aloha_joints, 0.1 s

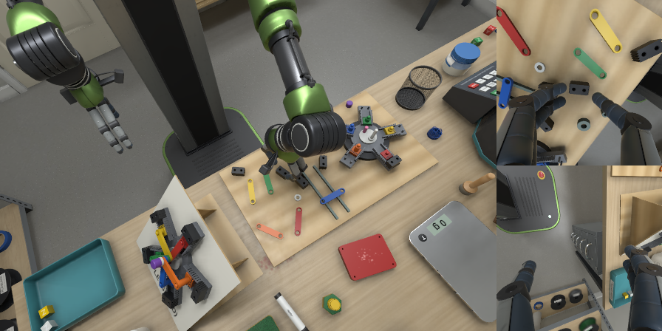R joints 0 -43 129 0 -109 0, 191 -221 164, 29 0 -96, 96 0 29, 126, tips 0 -75 146, 12 74 147, -12 74 147. L joints -14 13 62 21 -108 34, 451 91 57, 2 1 -100, -94 -34 -2, 38, tips 0 28 146, 12 -27 147, -12 -27 147. Torso joints 769. Base. Camera 685 -86 697, -40 15 -90, 50 86 -8
[-0.244, 0.231, 1.086, 0.372, -1.883, 0.598, 0.30, 0.000, 0.028, 0.146, 0.012, -0.027, 0.147, -0.012, -0.027, 0.147, 0.005, -0.745, 2.246, 0.000, -1.900, -0.004, 1.00, 0.000, -0.075, 0.146, 0.012, 0.074, 0.147, -0.012, 0.074, 0.147, 0.769, 0.000, 0.000, 0.000]

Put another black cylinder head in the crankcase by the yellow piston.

[-0.243, 0.243, 1.041, 0.368, -1.852, 0.585, 0.30, 0.000, 0.027, 0.146, 0.012, -0.027, 0.147, -0.012, -0.027, 0.147, 0.005, -0.745, 2.246, 0.000, -1.900, -0.004, 1.00, 0.000, -0.075, 0.146, 0.012, 0.074, 0.147, -0.012, 0.074, 0.147, 0.769, 0.000, 0.000, 0.000]
